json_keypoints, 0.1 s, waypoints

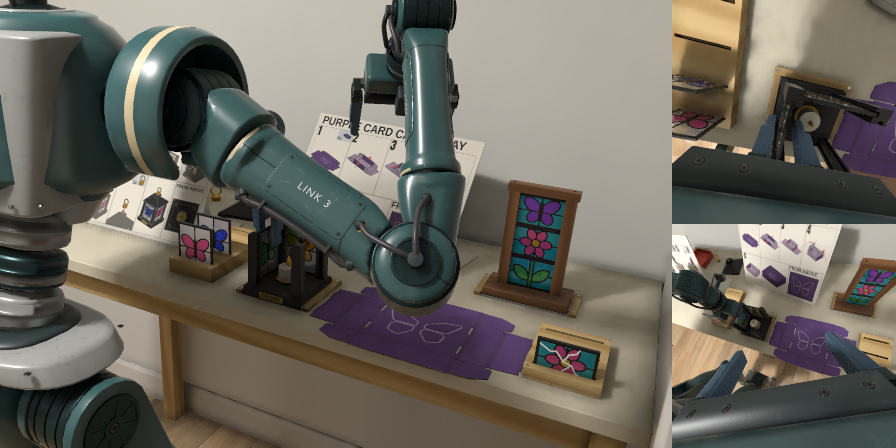R 318 -373 1166, 56 31 -77, 48 -87 -1, 110. L 429 -88 899, 11 1 -99, 0 -100 -1, 24. Base. Camera -538 -705 1352, 84 41 -35, 46 -89 5
{"right": {"points": [251.3, -410.8, 1258.4, 286.5, -316.2, 1166.6, 349.5, -429.9, 1165.6]}, "left": {"points": [415.9, -88.9, 1018.5, 428.6, -110.0, 899.0, 428.5, -66.0, 899.3]}, "base": [0.0, 0.0, 0.000]}

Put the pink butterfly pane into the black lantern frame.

{"right": {"points": [251.9, -410.8, 1257.8, 287.2, -315.9, 1166.2, 350.6, -429.3, 1165.4]}, "left": {"points": [416.0, -89.6, 1034.5, 428.4, -110.0, 914.9, 428.7, -66.0, 915.5]}, "base": [0.5, -0.2, 0.000]}
